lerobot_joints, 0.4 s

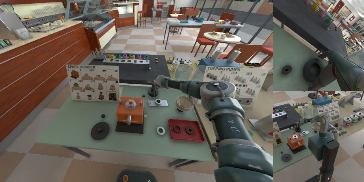R joints 85 21 -116 60 65 -38 61, 728 -91 38, -1 1 -100, 100 1 -1, 96, tips 15 -12 123, 24 105 125, 6 107 125, -10 40 66, -22 39 59. Torso joints 693. Base. Head 6 46. Camera 135 5 636, 69 7 -72, 10 -99 0
{"j1.pos": 84.9, "j2.pos": 20.7, "j3.pos": -116.3, "j4.pos": 59.9, "j5.pos": 64.8, "j6.pos": -38.0, "j7.pos": 61.2, "grip.pos": 100, "thumb_x.pos": 14.7, "thumb_y.pos": -12.1, "thumb_z.pos": 123.0, "index_x.pos": 23.9, "index_y.pos": 104.6, "index_z.pos": 124.7, "middle_x.pos": 6.1, "middle_y.pos": 106.6, "middle_z.pos": 124.9, "ring_x.pos": -10.0, "ring_y.pos": 40.4, "ring_z.pos": 65.9, "little_x.pos": -21.6, "little_y.pos": 38.9, "little_z.pos": 59.2, "t1.pos": 693.2, "forward.pos": 0.0, "left.pos": 0.0, "turn_left.pos": 0.0, "pan.pos": 5.7, "tilt.pos": 45.9}

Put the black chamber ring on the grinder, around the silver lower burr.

{"j1.pos": 83.8, "j2.pos": 20.3, "j3.pos": -116.3, "j4.pos": 59.0, "j5.pos": 64.1, "j6.pos": -37.3, "j7.pos": 61.4, "grip.pos": 100, "thumb_x.pos": 14.8, "thumb_y.pos": -11.2, "thumb_z.pos": 123.0, "index_x.pos": 24.0, "index_y.pos": 105.6, "index_z.pos": 124.3, "middle_x.pos": 6.0, "middle_y.pos": 106.6, "middle_z.pos": 124.8, "ring_x.pos": -10.0, "ring_y.pos": 40.4, "ring_z.pos": 66.0, "little_x.pos": -21.1, "little_y.pos": 39.0, "little_z.pos": 58.7, "t1.pos": 693.2, "forward.pos": 0.0, "left.pos": 0.0, "turn_left.pos": 0.0, "pan.pos": 5.7, "tilt.pos": 45.9}
